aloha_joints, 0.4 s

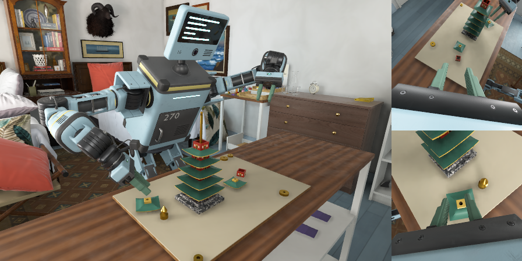R joints 93 85 -71 97 -57 59 -64, 494 -431 77, 31 58 -75, 88 -47 0, 34. L joints 144 49 -91 103 -61 62 -15, 532 122 314, 23 -63 -74, -94 -35 0, 37. Torso joints 363. Base. Camera 1113 -774 477, -72 64 -29, 66 75 2
[2.509, 0.852, -1.584, 1.790, -1.057, 1.085, -0.263, 0.34, 1.625, 1.488, -1.242, 1.687, -0.988, 1.028, -1.115, 0.31, 0.363, 0.000, 0.000, 0.000]

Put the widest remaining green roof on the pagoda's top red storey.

[2.509, 0.852, -1.584, 1.791, -1.057, 1.085, -0.262, 0.34, 1.576, 1.448, -1.261, 1.643, -0.986, 0.976, -1.164, 0.31, 0.363, 0.000, 0.000, 0.000]
